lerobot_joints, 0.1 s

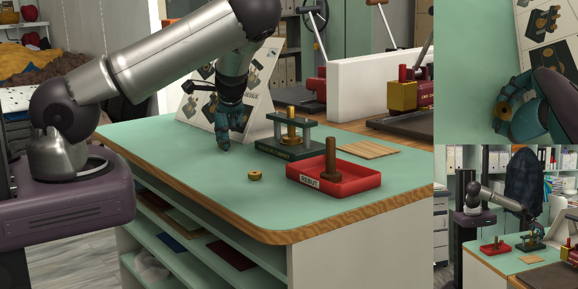R joints 21 66 70 101 -67 30 -2, 485 308 16, 0 0 -100, 31 95 0, 22, tips 15 28 125, 24 64 126, 6 65 125, -10 41 58, -21 41 53. Torso joints 620. Camera -53 -908 382, 38 89 -27, 91 -41 -7
{"j1.pos": 20.6, "j2.pos": 66.2, "j3.pos": 70.0, "j4.pos": 100.6, "j5.pos": -67.3, "j6.pos": 30.4, "j7.pos": -1.6, "grip.pos": 23, "thumb_x.pos": 15.2, "thumb_y.pos": 27.5, "thumb_z.pos": 124.5, "index_x.pos": 24.3, "index_y.pos": 64.3, "index_z.pos": 125.8, "middle_x.pos": 5.8, "middle_y.pos": 64.8, "middle_z.pos": 125.0, "ring_x.pos": -9.8, "ring_y.pos": 40.5, "ring_z.pos": 57.9, "little_x.pos": -21.4, "little_y.pos": 40.9, "little_z.pos": 52.7, "t1.pos": 620.5}

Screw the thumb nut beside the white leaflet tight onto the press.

{"j1.pos": 21.3, "j2.pos": 65.7, "j3.pos": 71.7, "j4.pos": 100.2, "j5.pos": -65.8, "j6.pos": 32.1, "j7.pos": -2.9, "grip.pos": 8, "thumb_x.pos": 17.2, "thumb_y.pos": 44.0, "thumb_z.pos": 120.0, "index_x.pos": 22.5, "index_y.pos": 54.9, "index_z.pos": 122.9, "middle_x.pos": 5.8, "middle_y.pos": 58.9, "middle_z.pos": 123.0, "ring_x.pos": -10.2, "ring_y.pos": 41.3, "ring_z.pos": 56.8, "little_x.pos": -21.3, "little_y.pos": 41.5, "little_z.pos": 51.4, "t1.pos": 620.5}
